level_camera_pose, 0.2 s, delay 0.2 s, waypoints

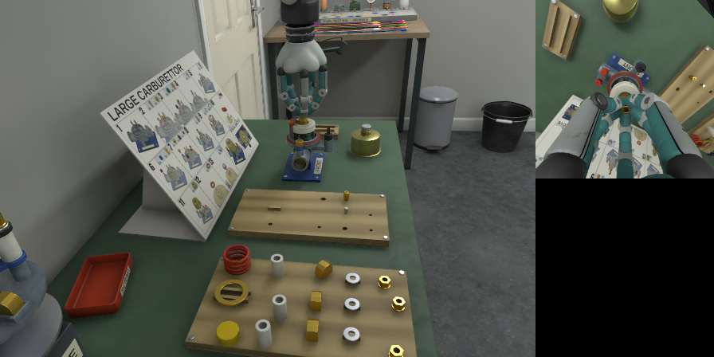R 54 338 862, 0 100 0, -55 0 -84, 9, tips 0 -12 146, 13 -4 146, 8 11 146, -6 10 146, -10 -3 146. Base. Camera 492, -4 51 86, 100 7 0
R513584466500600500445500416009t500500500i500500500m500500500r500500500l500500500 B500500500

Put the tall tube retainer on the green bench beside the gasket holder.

R518577470500600500437500422000t500511494i482506489m490484489r509485490l516507489 B500501500
